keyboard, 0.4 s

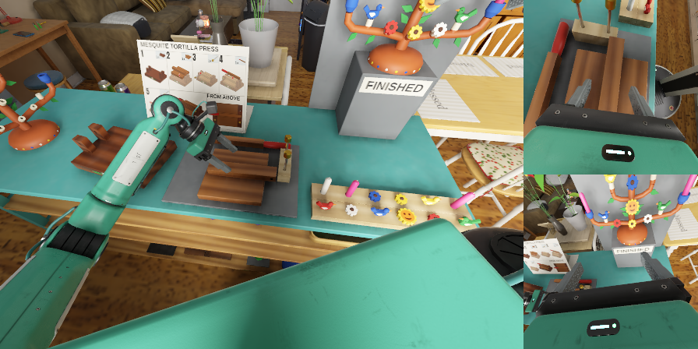R 337 83 403, -4 51 86, 100 5 2, 110. L -98 461 411, 65 76 -9, -14 0 -99, 72. Base. Camera 559, 0 80 60, 100 0 0

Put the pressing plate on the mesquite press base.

L> d13 f36 s5
